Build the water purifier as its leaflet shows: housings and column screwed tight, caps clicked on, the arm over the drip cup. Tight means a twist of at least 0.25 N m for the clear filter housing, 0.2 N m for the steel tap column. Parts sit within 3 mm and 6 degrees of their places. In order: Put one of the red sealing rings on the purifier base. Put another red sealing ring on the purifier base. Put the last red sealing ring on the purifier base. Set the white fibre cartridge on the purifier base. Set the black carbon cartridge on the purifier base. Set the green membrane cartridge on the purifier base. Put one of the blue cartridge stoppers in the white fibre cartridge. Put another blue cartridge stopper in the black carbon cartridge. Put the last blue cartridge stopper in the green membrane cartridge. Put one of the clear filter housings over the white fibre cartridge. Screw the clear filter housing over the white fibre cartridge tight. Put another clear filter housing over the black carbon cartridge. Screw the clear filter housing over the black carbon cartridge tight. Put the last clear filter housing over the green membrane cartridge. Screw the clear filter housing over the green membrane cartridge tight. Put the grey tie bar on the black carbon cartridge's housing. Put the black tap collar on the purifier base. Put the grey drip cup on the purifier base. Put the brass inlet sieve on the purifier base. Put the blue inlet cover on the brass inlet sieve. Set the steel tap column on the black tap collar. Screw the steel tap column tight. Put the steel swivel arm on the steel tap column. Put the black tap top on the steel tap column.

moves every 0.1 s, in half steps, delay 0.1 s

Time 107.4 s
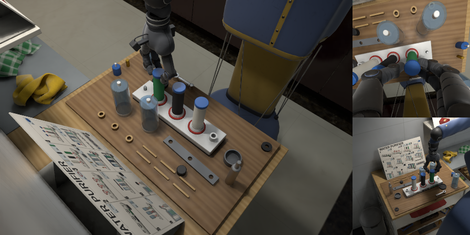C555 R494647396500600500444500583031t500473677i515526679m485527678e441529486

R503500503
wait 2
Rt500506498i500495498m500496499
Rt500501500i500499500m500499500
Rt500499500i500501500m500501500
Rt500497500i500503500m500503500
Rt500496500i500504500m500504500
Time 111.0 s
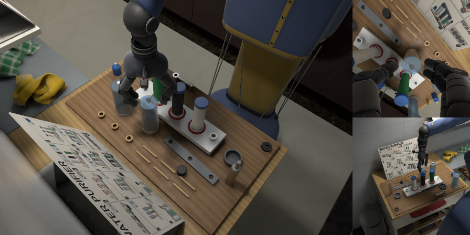C555 R487651373501600500400501503063t500456677i515542678m485542678e450524468

R504512501i500495500m500495500
R504508501t500505500
Rt500506500i500495500m500495500
Rt500506500i500495500m500495500
Rt500506500i500495500m500495500
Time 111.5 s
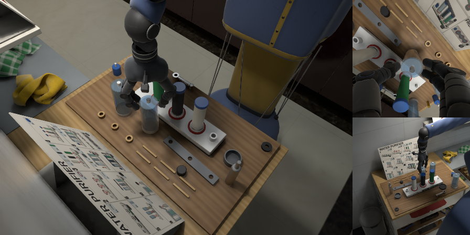C555 R487653373501600500400501503050t500464677i515536678m485536678e449526468

Rt500502499i500499500m500499500
Rt500510497i500494498m500493498
Rt500519494i500486497m500486497
Rt500526491i500481495m500480495
hold
R501494501i500481495m500480495
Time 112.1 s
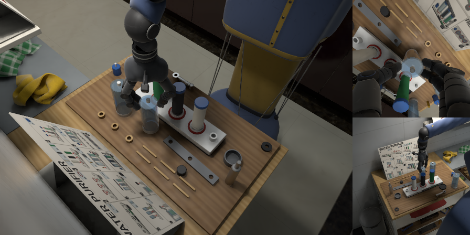C555 R487653373501600500400501503046t500466676i515535678m485535678e449526468

R501486501
R503472500
R503438500e514468514
R503404500
R508380500500498503500
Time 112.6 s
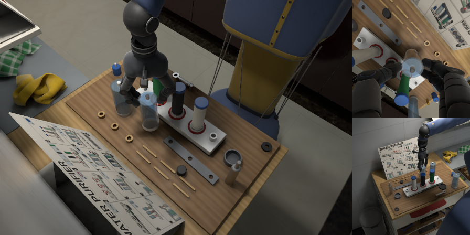C555 R487644373501600500400501503046t500466676i515535678m485535678e452519472

R516374498501494501500
R544372495500478500500e550432515
R576374490500460500500
R604388490501446501500
R621416487503438500500
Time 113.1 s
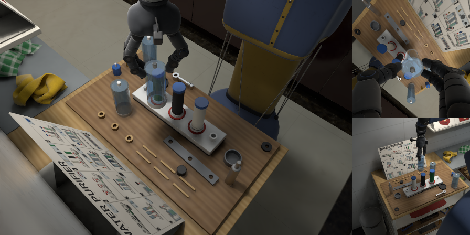C555 R499611372500600499402500482046t500466676i515535678m485535678e466500475

R621466487503438500500
R607510490500444500500e540486458
R573528493500460500500e519500469
R541524498500478497500e504508479
R517518500500492497500
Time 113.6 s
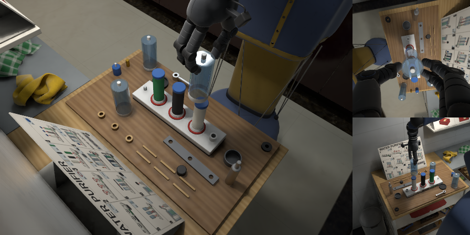C555 R524608369499600500421499439046t500466676i515535678m485535678e477495467

R506510500
R504506501
R504504501
hold
hold
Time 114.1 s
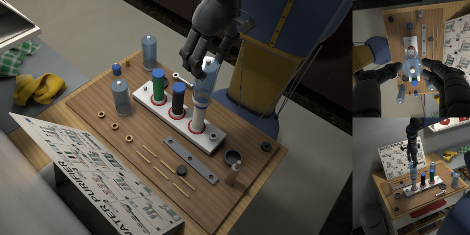C555 R525610369500600500422500437046t500466676i515535678m485535678e476496466

hold
R503506503
R503512506499500501500
R504516504
R504518501
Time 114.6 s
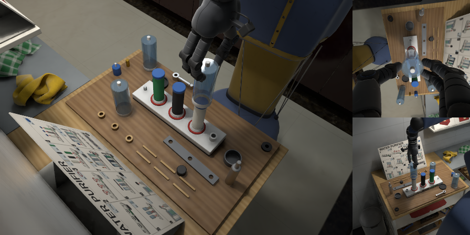C555 R525613370500600499422499438046t500466676i515535678m485535678e475497466

R503526500
R503532500
R504542501
R504552501
R503560500
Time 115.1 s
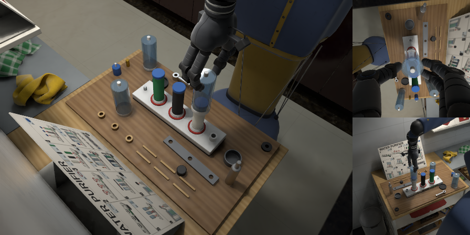C555 R525624370499600499422499438046t500466676i515535678m485535678e472503461

R503564500
R504560501e487530476
R503552503
R503538503
R504528501
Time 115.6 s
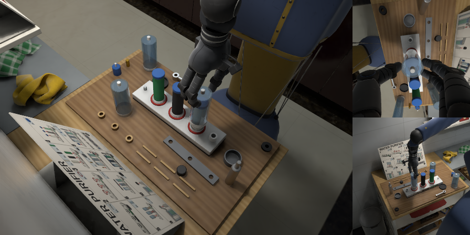C555 R525640370499600499422499438046t500466676i515535678m485535678e469510455

R503518500
R503510500
R503506500
R504504501
hold
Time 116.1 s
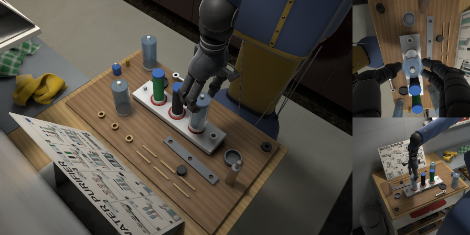C555 R525643369499600499422499437046t500467676i515535678m485535678e468512453

Rt500523493i500480495m500479494
hold
hold
R501500501500540500500
R503500500500580500500
R503500500501596499500e487524490
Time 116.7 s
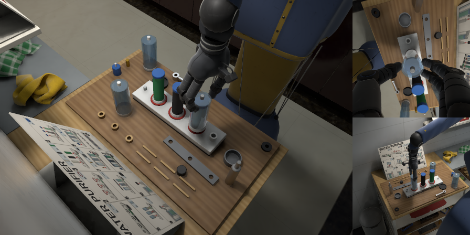C555 R525643369499600499407499462046t500466676i515535678m485535678e467514453

R501500501501598499500
R501500501501598501500
R500500500501598501500
R500500500500598500500e486526492
R500500503500598500500
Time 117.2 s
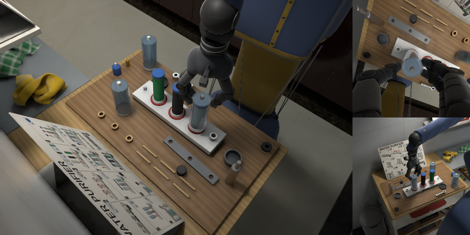C555 R525643369499600500413499550046t500466676i515534678m485535678e463520451

R500500503501598501500
R499500501503598500500e486526492
R500500503501598499500
R499500504500598500500
R499500504501598501500e487524496
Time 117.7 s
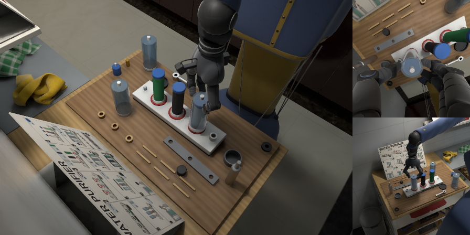C555 R525643369500600500487500599046t500465676i515533678m485534678e459527450

R499500504503598500500
R499500504503596500500
R499500504501596501500e487524496
R499500507501598501500
R499500507503598500500e486524497
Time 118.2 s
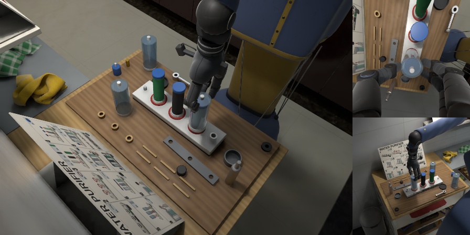C555 R524643369500600500570500571046t500465676i515533678m485534678e455532449

R499500507501598499500
R499500507501598499500e486524500
R500500508503598500500
R502500507503596500500e490520499
R502500507501592499500e502492507
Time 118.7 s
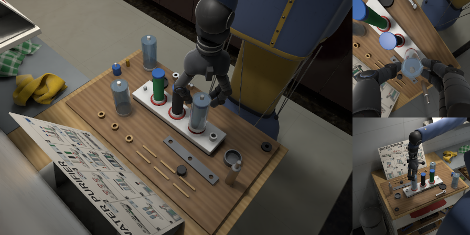C555 R524644369501600500599499488046t500466676i515534678m485535678e453537449

R502500507501588499500e503484508
R504500507500588500500
R504500507500590500500e490520499
R504500507501592499500e490520499
R504500507501592499500e493516499
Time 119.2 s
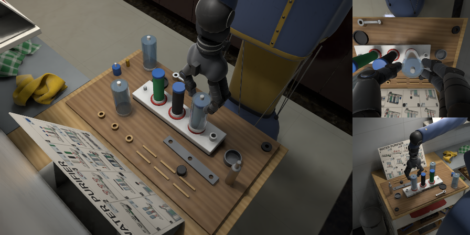C555 R525644370501600499557499418046t500467676i515535678m485536678e452537450

R504500504500590500500t500522494i500481495m500480495e506490503
R504502504500592500500t500510498i500490498m500490498e509484503
R506502503500596500500t500499500i500499500m500500501
R504500501501586499500t500498500i500501500m500501500
R503502503501548499500t500497500i500502500m500502500e494514497
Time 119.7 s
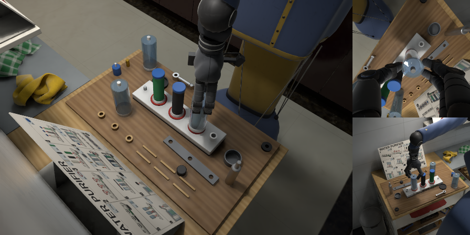C555 R525644370500600499477499403049t500465676i515537678m485538678e453537449

R503502503500516500500t500497500i500503500m500503500
Rm500502500
Rt500498500m500502500
R501498501501488501500
R501494501501452501500
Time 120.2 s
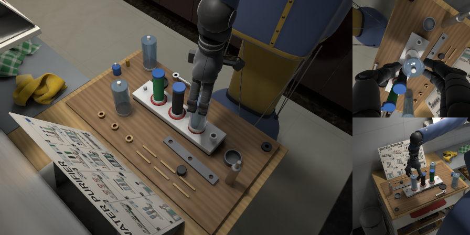C555 R525644370500600499473499404055t500462676i515540678m485541678e453536449

R501492501500420500500m500498500e503486508
R500492500500408500500e503482511
R500492500500408500500e506482508
R500494500500406500500e504484507
R500494500500406500500i500499500m500498499
